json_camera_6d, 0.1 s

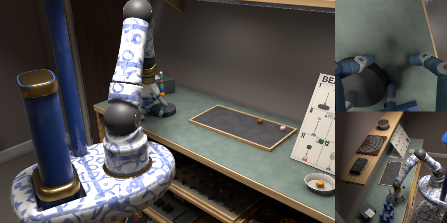R -72 14 1596, 5 91 42, -97 -5 22, 66, tips 0 -41 143, 36 21 143, -35 21 143. Base. Camera 694, -5 -91 -42
{"arm": {"position": [-0.072, 0.014, 1.596], "rotation": [-0.224, 0.418, -0.880, -0.973, -0.047, 0.225], "gripper": 0.066, "thumb": [0.000, -0.041, 0.143], "index": [0.036, 0.021, 0.143], "middle": [-0.035, 0.021, 0.143]}, "base": [0.000, 0.000, 0.000]}

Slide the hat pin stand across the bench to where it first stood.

{"arm": {"position": [-0.067, 0.011, 1.600], "rotation": [-0.224, 0.418, -0.880, -0.973, -0.047, 0.225], "gripper": 0.066, "thumb": [0.000, -0.041, 0.143], "index": [0.036, 0.021, 0.143], "middle": [-0.036, 0.021, 0.144]}, "base": [0.000, 0.000, 0.000]}
